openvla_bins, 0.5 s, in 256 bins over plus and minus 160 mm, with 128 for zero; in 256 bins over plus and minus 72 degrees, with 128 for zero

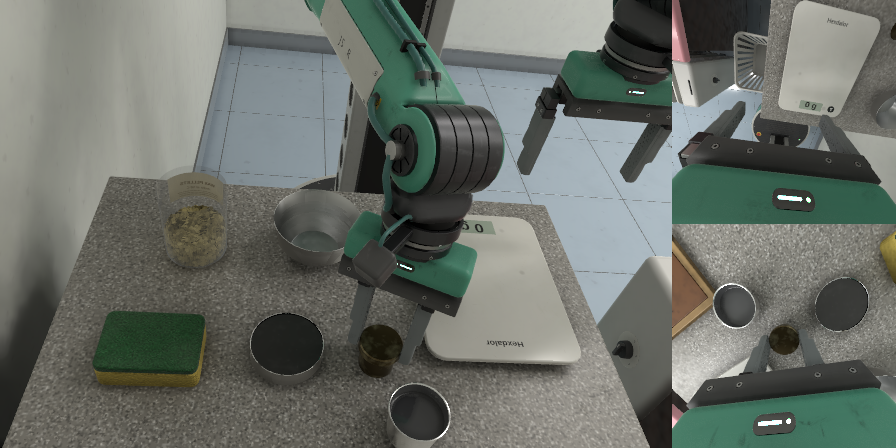R 46 114 558, -19 83 52, -92 -34 20, 43. L 266 -64 615, -12 71 70, -99 -6 -10, 110. Camera 504, 12 -71 -70

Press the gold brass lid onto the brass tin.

128 120 131 105 135 134 76 128 128 128 128 128 128 255
